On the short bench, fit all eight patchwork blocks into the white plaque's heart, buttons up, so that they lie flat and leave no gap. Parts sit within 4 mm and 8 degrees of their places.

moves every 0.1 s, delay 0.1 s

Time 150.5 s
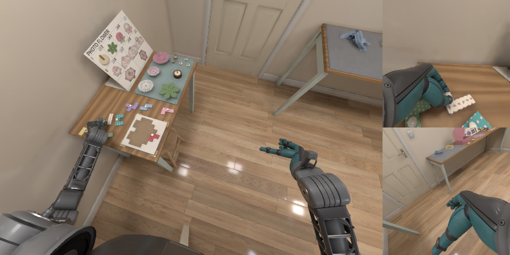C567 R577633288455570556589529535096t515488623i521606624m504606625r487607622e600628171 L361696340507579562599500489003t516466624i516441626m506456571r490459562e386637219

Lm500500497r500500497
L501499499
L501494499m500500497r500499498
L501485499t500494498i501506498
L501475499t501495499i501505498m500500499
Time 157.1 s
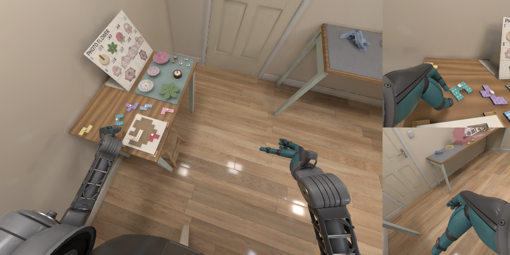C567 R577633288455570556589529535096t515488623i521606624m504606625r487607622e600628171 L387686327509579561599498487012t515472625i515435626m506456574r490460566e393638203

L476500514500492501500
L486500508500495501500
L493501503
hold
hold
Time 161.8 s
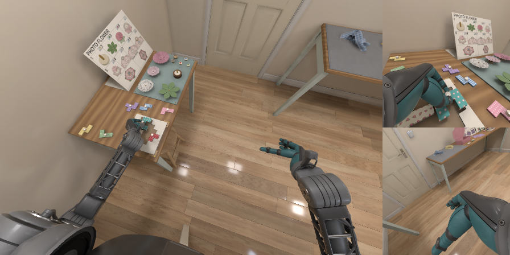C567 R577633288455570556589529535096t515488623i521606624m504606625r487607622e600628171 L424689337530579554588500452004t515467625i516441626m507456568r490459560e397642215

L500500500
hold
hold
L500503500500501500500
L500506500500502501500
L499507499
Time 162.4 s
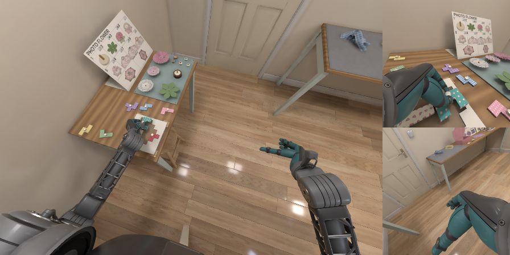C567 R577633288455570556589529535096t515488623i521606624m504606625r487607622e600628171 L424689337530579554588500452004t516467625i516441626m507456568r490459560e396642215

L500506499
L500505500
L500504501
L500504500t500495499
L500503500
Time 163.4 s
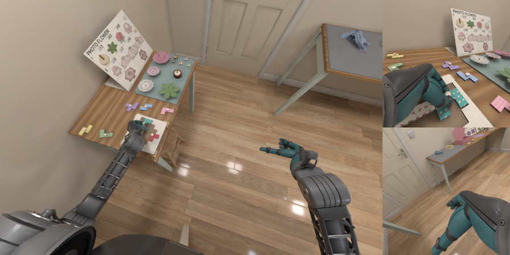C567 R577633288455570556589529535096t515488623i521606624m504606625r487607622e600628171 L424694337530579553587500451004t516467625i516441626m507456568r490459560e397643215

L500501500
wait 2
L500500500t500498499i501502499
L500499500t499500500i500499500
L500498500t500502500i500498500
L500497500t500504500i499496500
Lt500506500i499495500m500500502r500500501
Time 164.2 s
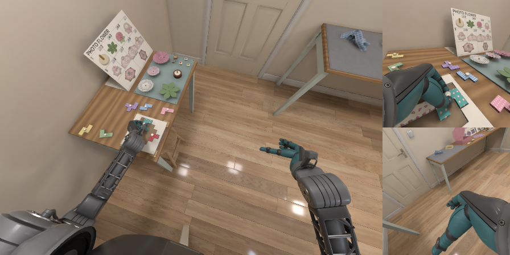C567 R577633288455570556589529535096t515488623i521606624m504606625r487607622e600628171 L424694337530579553587500451006t515468625i516439626m507456568r490459560e398643215

L500498500t500504500r500501503e495498502
L500495500t500501500m500500502r500501504e495497502
L499490500m500500502r500501504
L499486499m500500502
L497482498m500500502
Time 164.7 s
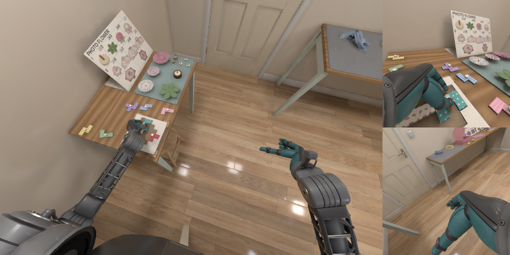C567 R577633288455570556589529535096t515488623i521606624m504606625r487607622e600628171 L424691337530579554587500451012t515472625i515434626m507456571r490460565e396642215

L489486495r500500501
L480492492m500500502
L469497487
L461499483i500501500e475482481
L456499480500499500500e473478479
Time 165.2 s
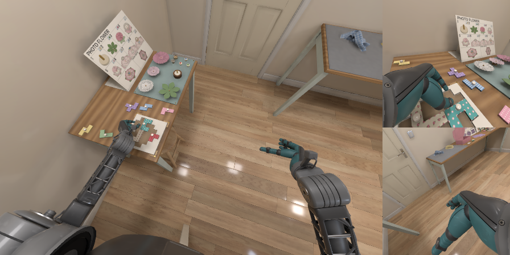C567 R577633288455569556589529535096t515488623i521606624m504606625r487607622e599628171 L413686332530579553587500451012t516472625i515434626m507456574r490460566e390638210

L454499480
L454499480499499500500
L454500480
L454500480500499501500e482475481
L454500480500499501500
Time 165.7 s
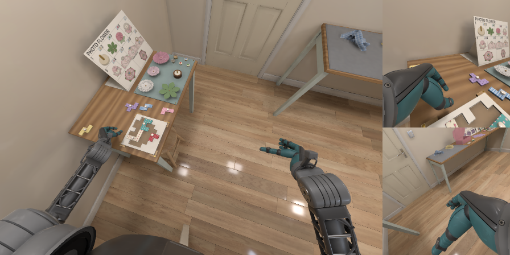C567 R577633288455569556589529535096t515488623i521606624m504606625r487607622e600628171 L387686320529580553588500452011t516472625i515435626m507456574r490460566e376624197

L454500480
L454500481500499500500
L458500482e488478489
L465500485500499500500
L475500489
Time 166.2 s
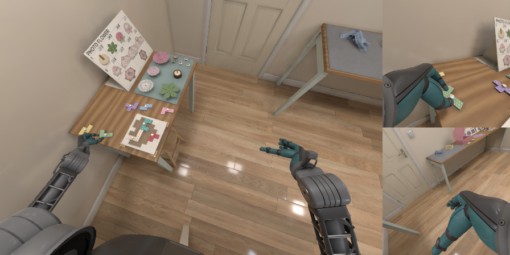C567 R577633288455570556589530535096t515488623i521606624m504606625r487607622e600628171 L366686311528580554588500453011t516472625i515435626m507456574r490460566e371613191

L485500493
L493500497
hold
L500500500
hold
hold
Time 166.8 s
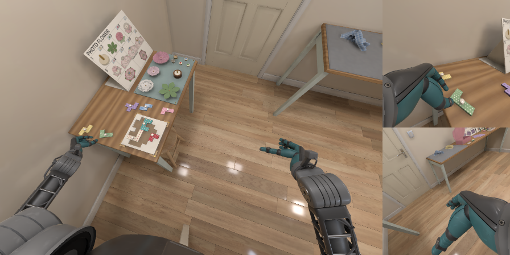C567 R577633288455570556589529535096t515488623i521606624m504606625r487607622e600628171 L360685308528580554589500454011t516472625i515435626m507456574r490460566e369609189

hold
L502502503
L504505506499499500500
L508510511
L511514515
L513518517
L512518517e507519517
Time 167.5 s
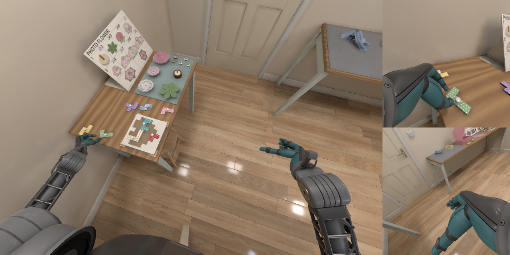C567 R577633288455570556589529535096t515488623i521606624m504606625r487607622e600628171 L363689313527580553589500455011t516472625i515435626m507456574r490460566e370615193

L508515513e505514514
L504511509e504509509
L502506504e503505504
Le501501501
L501501499t499500500
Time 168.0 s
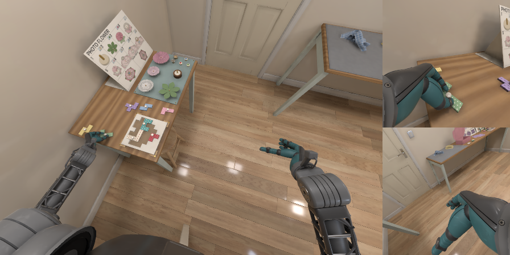C567 R577633288455570556589529535096t515488623i521606624m504606625r487607622e600628171 L367696319527580553589500454011t516472625i515435626m507456574r490460566e373621199

Lt499494500i501506500
hold
Lt499494500i501507500
Lt498493499i500505499
Lt499495499i500501499
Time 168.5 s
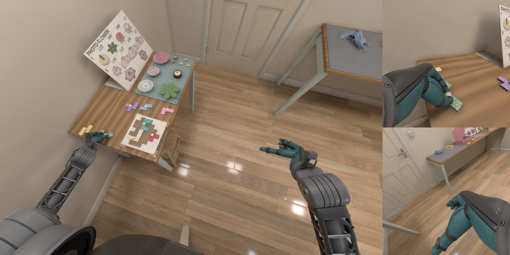C567 R577633288455570556589529535096t515488623i521606624m504606625r487607622e600628171 L367696319528580553589500454005t517468625i516440626m507456574r490460566e373621199

Lt499494498i501506498m500501499r500500499
Lt499492497i501509497m500500497r500500497
hold
Lt499494498i501507498m500500497r500500497
Lt499495499i501506499m500500497r500500497
Lm500500497r500499498
L500500500
L500496500r500499499
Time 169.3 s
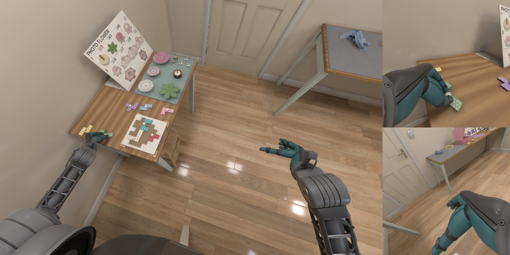C567 R577633288455570556589529535096t515488623i521606624m504606625r487607622e600628171 L367696319527580553589500455003t516467625i516441626m507456569r490460561e373621199

L500490500
L501480500
L502474501500498500500
L507477501500495500500e500497496
L513485502500492500500e509509497
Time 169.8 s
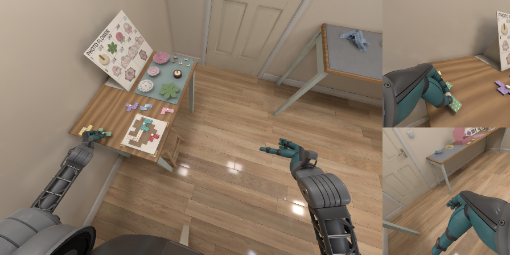C567 R577633288455570556589529535096t515488623i521606624m504606625r487607622e600628171 L367689319527580553590500455003t515467625i516441626m507456568r490459560e371618197

L521494502500487500500e523524499
L526498503500483500500e534534503
L529500504500481500500t502494498e540536508
L529501504500480500500e541534513
L530501504500480500500e542532516
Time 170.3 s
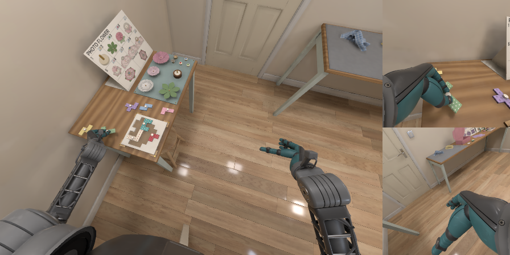C567 R577633288455570556589529535096t515488623i521606624m504606625r487607622e600628171 L378685320513580558598500479003t515467625i516441626m507456568r490459560e383630198

L530501504500480500500e542529519
L530501504500480500500e542525522
L531501505500480500500e533519527
L531501505500480500500e521513533
L530500506500480500500t500493499i501506498e515510536
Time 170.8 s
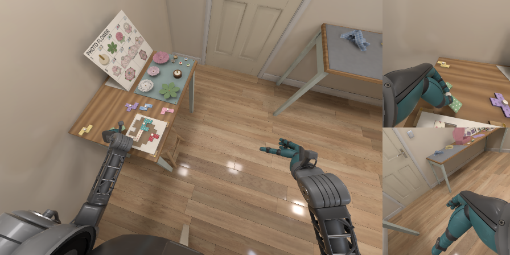C567 R577633288455570556589529535096t515488623i521606624m504606625r487607622e600628171 L393685323491580559599500515003t516467625i516441626m507456568r490459560e404644209

L529501505499480500500t500492498i501507497m500500499e523510535
L529502505499481500500i501508497m500500498r500500499e533510532
L529502505500481500500t501493498i501507498e538507530
L527502505500482500500t501495499i501505499
L522505504499486500500m500500501
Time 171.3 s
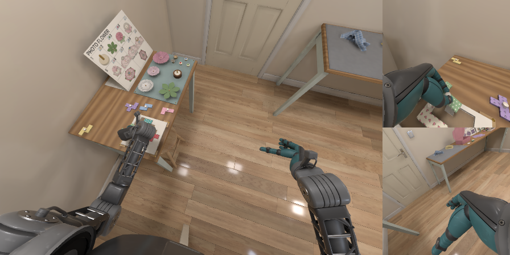C567 R577633288455570556589529535096t515488623i521606624m504606625r487607622e599628171 L408685325471580552587500549003t516466625i516441626m507456567r490459559e418649226

L516508502499490500500i501506498r500500501e526501514
L508510500e518500506
L503508500500498500500
L500505500
hold
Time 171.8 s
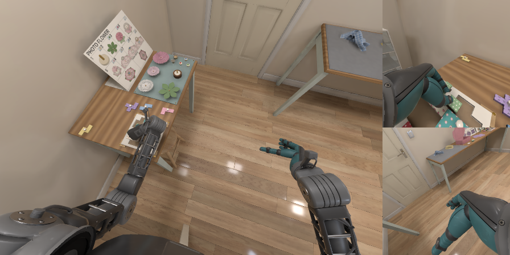C567 R577633288455570556589529535096t515488623i521606624m504606625r487607622e599628171 L415689326463580546579501562003t516467625i516441626m507456568r490459560e429649233

hold
hold
L500501501501497499500
L500503501502495498500
L501505501
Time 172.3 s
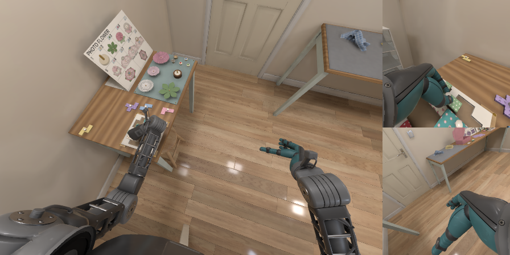C567 R577633288455570556589529535096t515488623i521606624m504606625r487607622e600628171 L415689327462580546577500564003t516467625i516441626m507456568r490459560e430649233

L500506500500499499500
L500505500
L500504500
L500504500
L500504500
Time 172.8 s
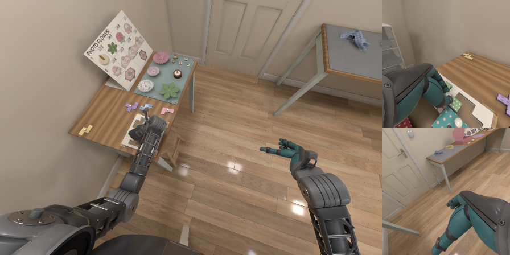C567 R577633288455570556589529535096t515488623i521606624m504606625r487607622e600628171 L415692327462580546576498565003t516467625i516441626m507456568r490459560e431649234

L500503500
L500503500
L500503499
hold
hold
L500501500t500497499i500502499
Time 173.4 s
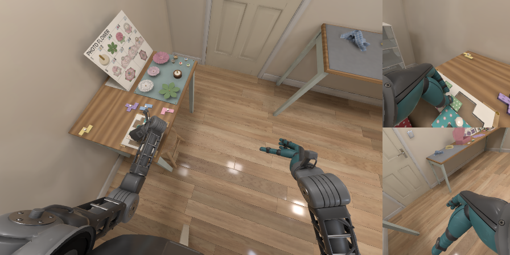C567 R577633288455570556589529535096t515488623i521606624m504606625r487607622e600628171 L415693327462580546576498565004t516467625i516441625m507456568r490459560e431649234

L500500500t499500500i499500500
L500499500t500502500i500498500
Lt500504500i500496500
L500499500t500506500i500494500m500500502r500500501
L500498500t499504500r500501503
L500495500t499501500m499500502r500501504
L500491500i499500500m499500502r500501504
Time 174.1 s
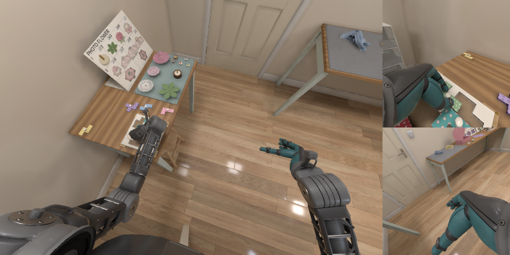C567 R577633288455570556589529535096t515488623i521606624m504606625r487607622e600628171 L415693327462580546576498565013t516473625i516435626m507456570r490459562e431649234

L498486500m500500502
L495483499500501500500m500500502
L486487498500505500500m500500502r500500501
L475493497500508501500m500500502e475501485
L462497495500512501500e464500477
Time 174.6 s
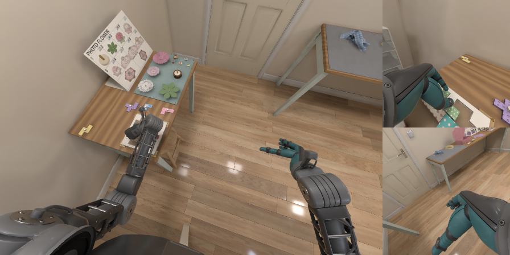C567 R577633288455570556589529535096t515488623i521606624m504606625r487607622e599628171 L411686326465581547579498562012t515472625i515435626m506456572r490460566e429649232

L452498494501516501500m500500501e454496471
L446499493501518501500e445490467
L445499493501519501500e445484467
L445499493500519500500e449480467
L445499493500519500500e452476468
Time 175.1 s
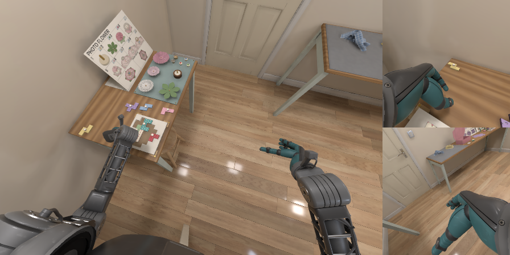C567 R577633288455569556589529535096t515488623i521606624m504606625r487607622e600628171 L383686323481580557594499533012t515472625i515435626m506456574r490460566e400644214

L444499493501519501500e454472470
L444498494501519501500e457468473
L444499493501518500500e459466477
L444499494501518500500e461463481
L445500494501519501500e463461487
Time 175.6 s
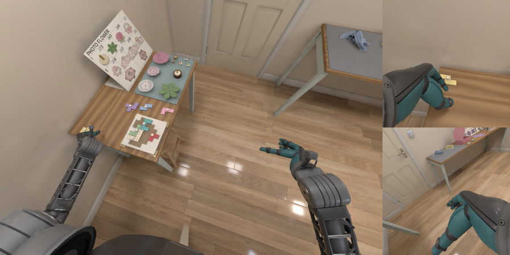C567 R577633288455570556589530535096t515488623i521606624m504606625r487607622e600628171 L357686319499579561600499503012t515472625i515435626m506456574r490460566e381631203

L446499494501519501500e465459493
L451499494501516500500e468462499
L458499496500513500500
L470500498500510500500
L482501498500506500500
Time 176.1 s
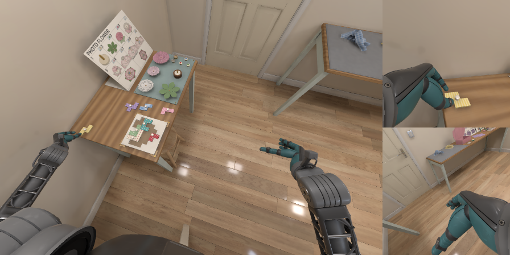C567 R582632286456570557589530534096t515488623i521606624m504606625r487607622e603627169 L338684319517579559596500472012t515472625i515435626m506456574r490460566e368610202

L492501498
hold
L500500500500500500500
hold
L500501500
hold
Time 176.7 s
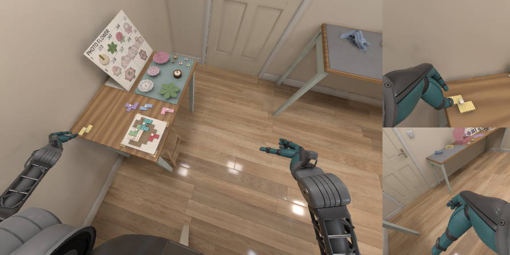C567 R577633288455570556589529535096t515488623i521606624m504606625r487607622e600628171 L329686316519578559596500471012t515472625i515435626m506456574r490460566e361607201

L501502503
L503505506
L506510512
L508514516
L509517518
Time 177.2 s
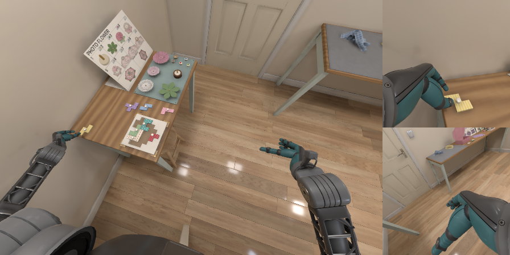C567 R577633288455570556589529535096t515488623i521606624m504606625r487607622e600628171 L330689319519579559596500471012t515472625i515435626m506456574r490460566e362609204

L508518518501500501500
L506516514
L504511509500500500500
L501505504
hold
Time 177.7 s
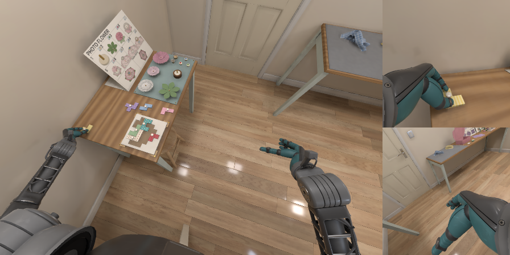C567 R577633288455570556589529535096t515488623i521606624m504606625r487607622e599628171 L333696327518578560595500470012t515472625i515435626m506456574r490460566e366618211

Lt499499499
Lt499493499i501506500
hold
Lt499495500i501507500
Lt499496500i501506500
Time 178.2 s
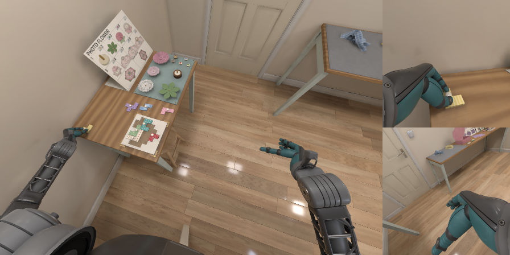C567 R577633288455570556589529535096t515488623i521606624m504606625r487607622e600628171 L334696327518578560595500470005t516467624i516440626m506456574r490460566e366618212

Lt499497499i500505498
Lt500494498i501507497m500500497r500500497
hold
Lt499496499i501504499m500500497r500500497
Lt499497499m500500497r500500497
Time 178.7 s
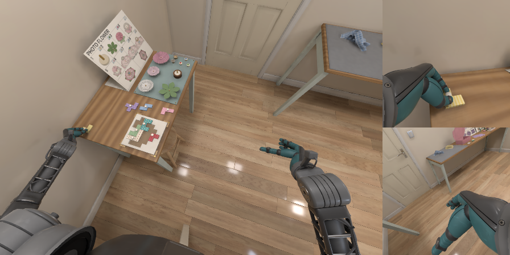C567 R577633288455570556589529535096t515488623i521606624m504606625r487607622e600628171 L333696327518578559596500470003t516467624i516441626m506456571r490460563e366618212

Lr500499498
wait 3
L500501499
hold
hold
L500496499
L501490499e494491498
L502479501e490485496
L505472502e489483494
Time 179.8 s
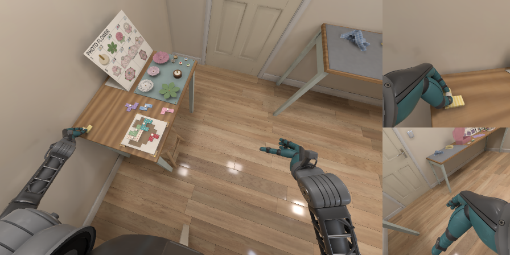C567 R577633288455570556589529535096t515488623i521606624m504606625r487607622e600628171 L333695326518578559596500471004t515467624i516441626m507456569r490459561e365617211

L512475503
L521483503
L533492505
L542498506500499500500e512515498
L548500508e514518501
